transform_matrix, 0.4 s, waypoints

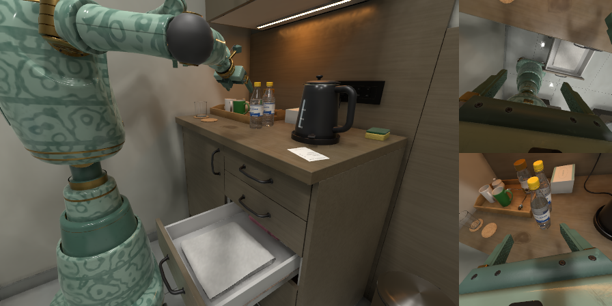R 587 -173 631, 74 41 -54, 45 -89 -5, 95. L 412 20 729, 0 0 -100, 0 -100 0, 110. Camera 63 -912 664, 51 79 -33, 84 -54 -1
right matrix: 0.502 0.453 0.737 0.587 0.207 -0.890 0.406 -0.173 0.840 -0.051 -0.540 0.631; gripper: 0.095
left matrix: 1.000 0.004 -0.001 0.412 0.004 -1.000 -0.001 0.020 -0.001 0.001 -1.000 0.729; gripper: 0.110

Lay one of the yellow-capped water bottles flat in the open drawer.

right matrix: 0.338 0.517 0.787 0.654 0.195 -0.856 0.478 -0.165 0.921 -0.008 -0.390 0.601
left matrix: 1.000 0.004 -0.001 0.412 0.004 -1.000 -0.002 0.020 -0.001 0.002 -1.000 0.729
